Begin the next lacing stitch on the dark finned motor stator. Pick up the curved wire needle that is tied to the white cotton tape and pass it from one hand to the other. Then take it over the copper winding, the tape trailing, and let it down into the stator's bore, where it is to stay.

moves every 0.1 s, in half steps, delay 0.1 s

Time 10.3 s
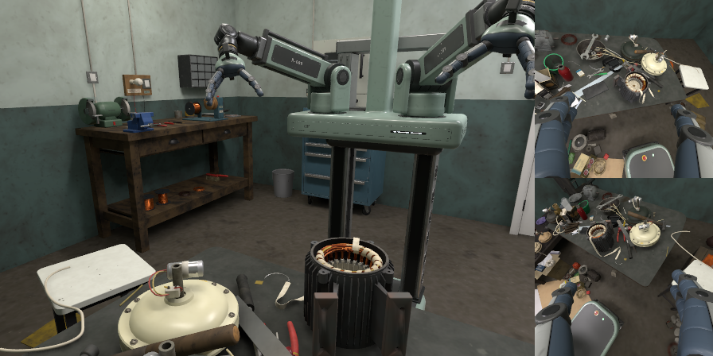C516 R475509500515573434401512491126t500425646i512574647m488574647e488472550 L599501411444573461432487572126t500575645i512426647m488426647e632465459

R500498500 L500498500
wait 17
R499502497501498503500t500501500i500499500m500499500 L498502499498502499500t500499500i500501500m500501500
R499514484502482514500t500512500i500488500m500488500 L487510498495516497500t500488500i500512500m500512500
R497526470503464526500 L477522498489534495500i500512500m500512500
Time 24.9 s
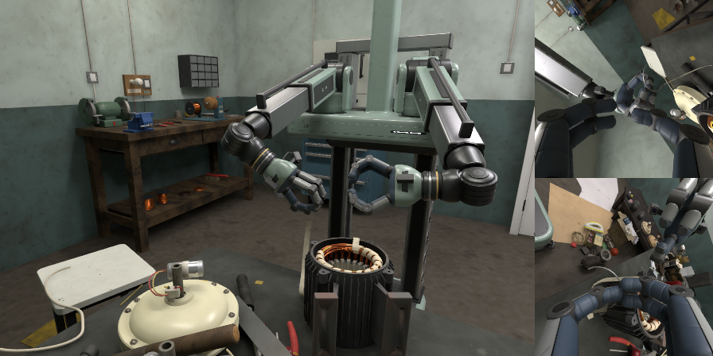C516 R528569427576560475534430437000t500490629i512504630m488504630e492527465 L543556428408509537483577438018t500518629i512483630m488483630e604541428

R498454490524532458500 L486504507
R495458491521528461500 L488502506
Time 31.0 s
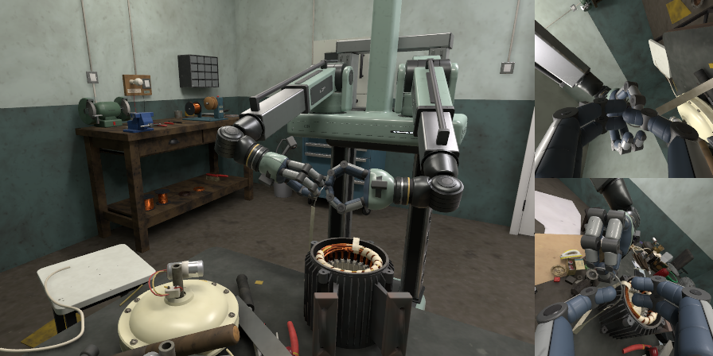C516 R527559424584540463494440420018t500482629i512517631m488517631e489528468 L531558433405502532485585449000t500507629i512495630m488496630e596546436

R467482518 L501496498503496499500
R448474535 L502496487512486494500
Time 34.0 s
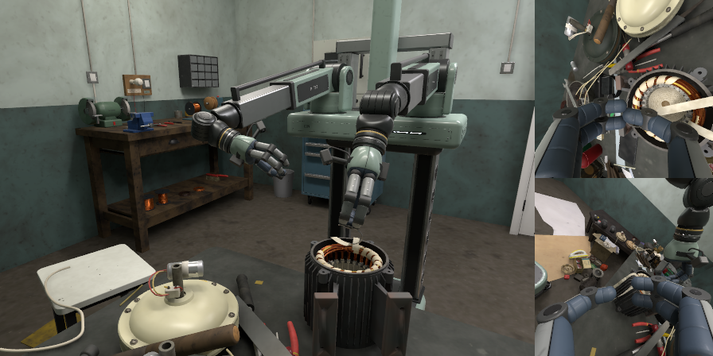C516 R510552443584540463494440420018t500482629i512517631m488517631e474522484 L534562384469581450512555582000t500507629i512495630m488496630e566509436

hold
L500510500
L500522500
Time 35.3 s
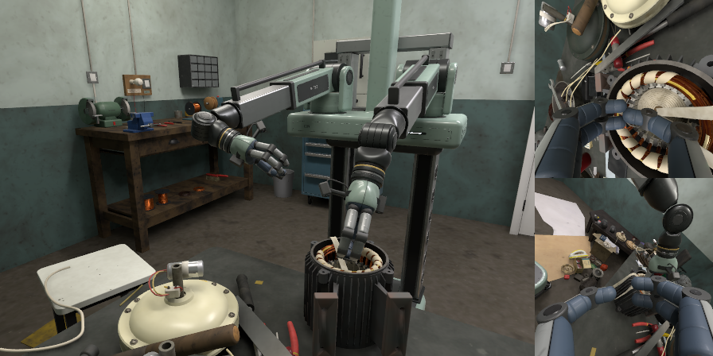C516 R510552443584540463494440420018t500482629i512517631m488517631e474522484 L533578384468581451512555583000t500507629i512495630m488496630e566522435

L500510500
Lt500498500i500503498
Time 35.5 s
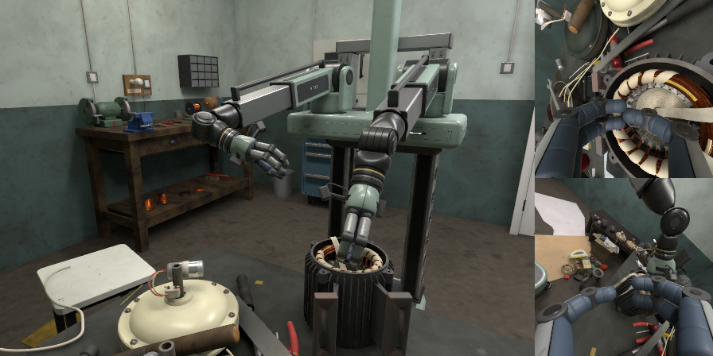C516 R510552443584540463494440420018t500482629i512517631m488517631e474522484 L533580384468581451512555583000t500507629i512495630m488496630e566524435

hold
hold
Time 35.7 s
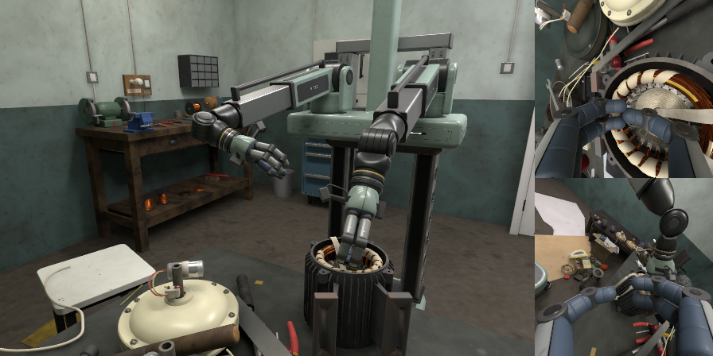C516 R510552443584540463494440420018t500482629i512517631m488517631e474522484 L533580384468581451512555583000t500507629i512495630m488495630e565525435

hold
Lt500499499
Lt500500499i500501499m500501499
Lt500501500i500499500m500499500
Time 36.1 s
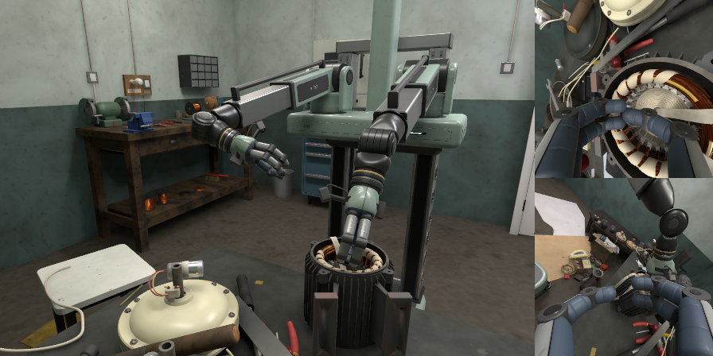C516 R510552443584540463494440420018t500482629i512517631m488517631e474522484 L533580384468581451512555583000t500507629i512495631m488495631e565525435

Lt500503500i500497500m500497500
Lt500505500i500494500m500494500
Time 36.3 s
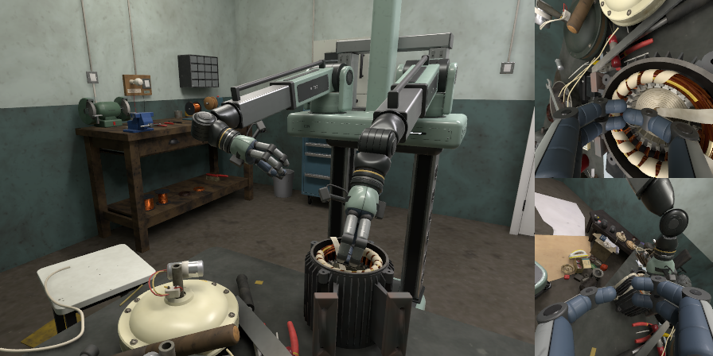C516 R510552443584540463494440420018t500482629i512517631m488517631e474522484 L533580384468581451512555583000t500508629i512495630m488495630e565525435

Lt500507500i500491500m500491500
hold
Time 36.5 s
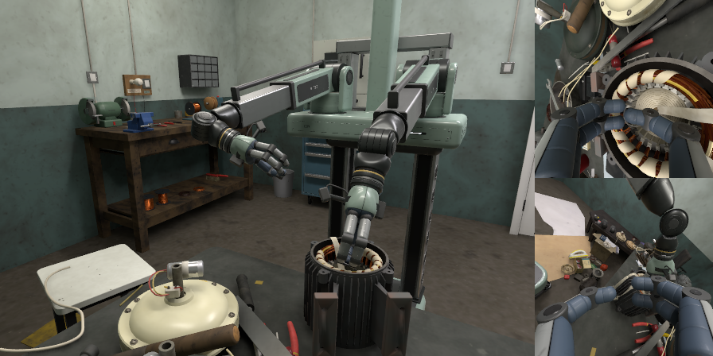C516 R510552443584540463494440420018t500482629i512517631m488517631e474522484 L533580384468581451512555583000t500510629i512493630m488493630e565525435

hold
hold
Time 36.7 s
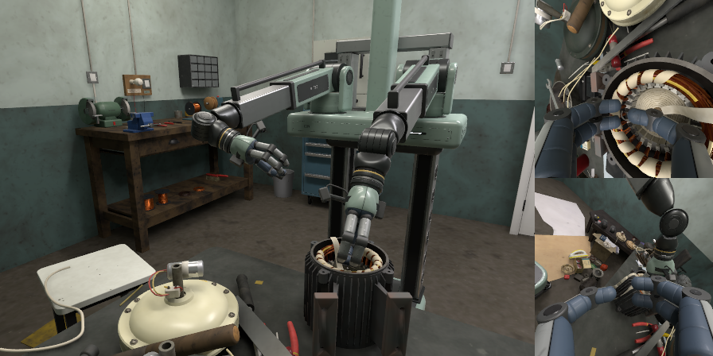C516 R510552443584540463494440420018t500482629i512517631m488517631e474522484 L533580384468581451512555583009t500514629i512487630m488488630e565525435

hold
hold
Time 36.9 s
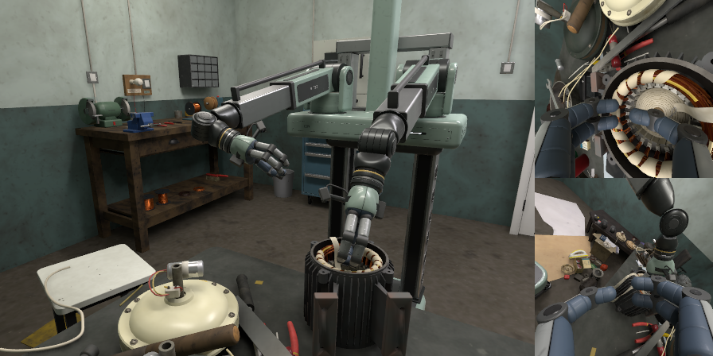C516 R510552443584540463494440420018t500482629i512517631m488517631e474522484 L533580384468581451512555583012t500515629i512486630m488486631e565525435

hold
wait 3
L502480501t500507500i500493500m500493500
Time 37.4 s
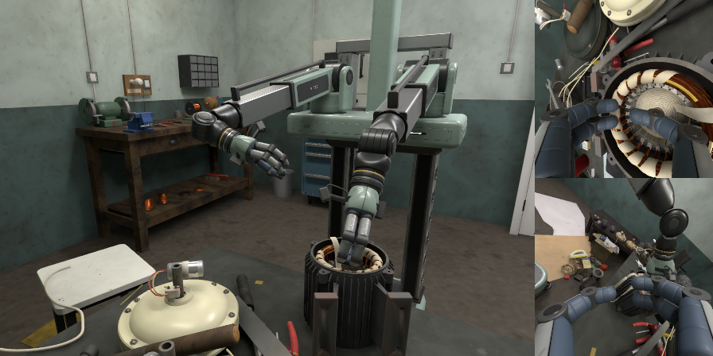C516 R510552443584540463494440420018t500482629i512517631m488517631e474522484 L533580384468581451512555583013t500515629i512485630m488486631e565525435

L501460503t500514502i500487500m500486500
L503434504
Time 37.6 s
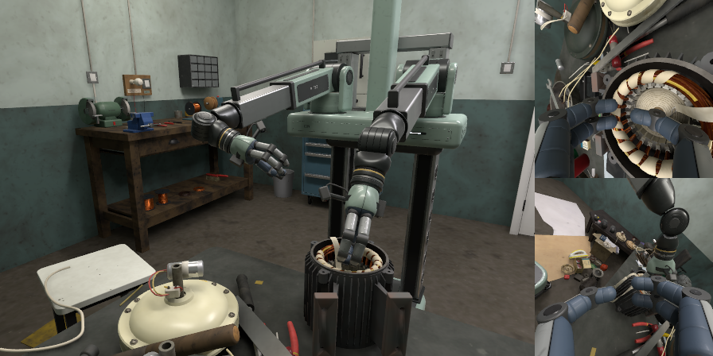C516 R510552443584540463494440420018t500482629i512517631m488517631e474522484 L533580384468581451512555583015t500516629i512484630m488485631e566524435

L506416507i500492500
L509402513
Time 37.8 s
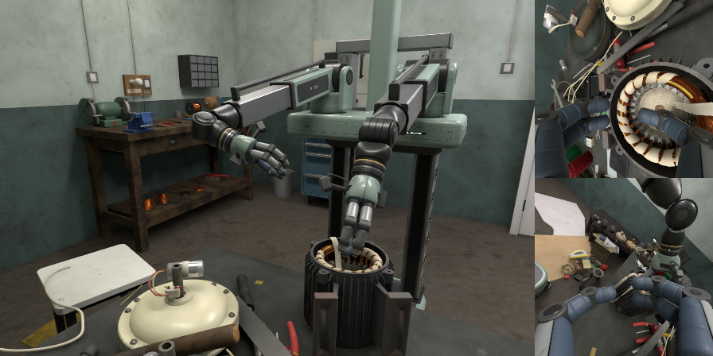C516 R510552443584540463494440420018t500482629i512517631m488517631e474522484 L534574385468581451512555583036t500527631i512474631m488474631e566520435

L513398519t500501500
L517400526t500500499
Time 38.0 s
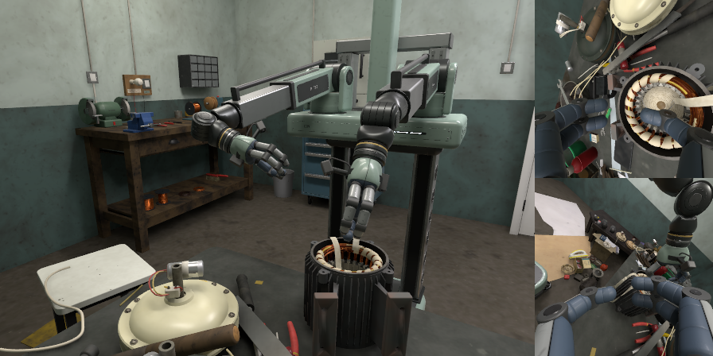C516 R510552443584540463494440420018t500482629i512517631m488517631e474522484 L534565386468581451512555583040t500529631i512473631m488472631e566514436

L519408529
L519422529t500500499
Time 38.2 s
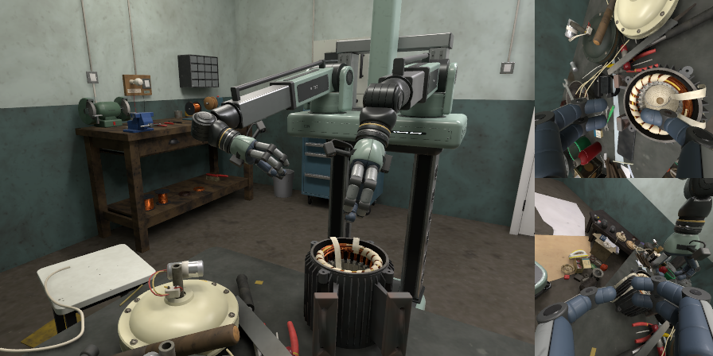C516 R510552443584540463494440420018t500482629i512517631m488517631e474522484 L535559387468581451512555583040t500529631i512472631m488472631e568507438

L517436526
L510458516
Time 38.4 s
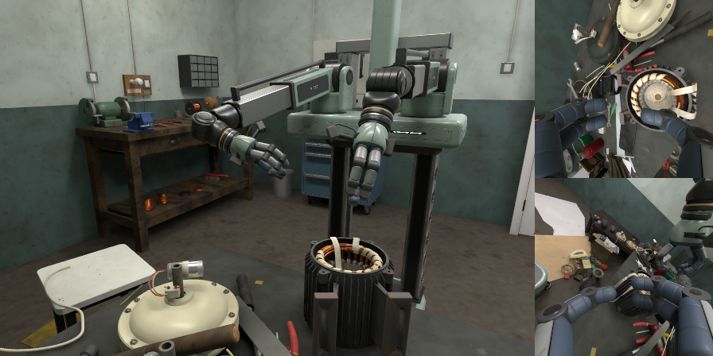C516 R510552443584540463494440420018t500482629i512517631m488517631e474522484 L537551390468581451512555583040t500529630i512472631m488472631e569501441

L505478509
hold
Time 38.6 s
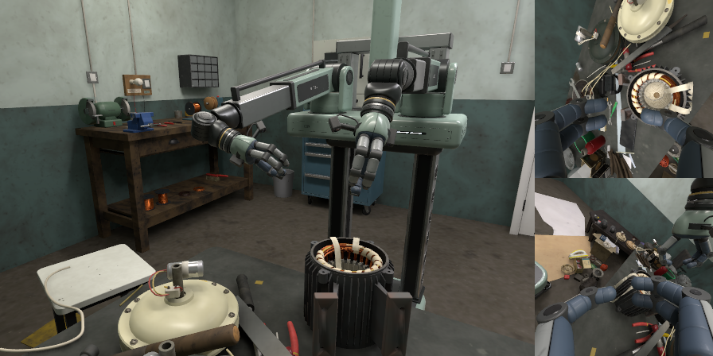C516 R510552443584540463494440420018t500482629i512517631m488517631e474522484 L538547392468581451512555583040t500529630i512472631m488472631e571498443

hold
hold
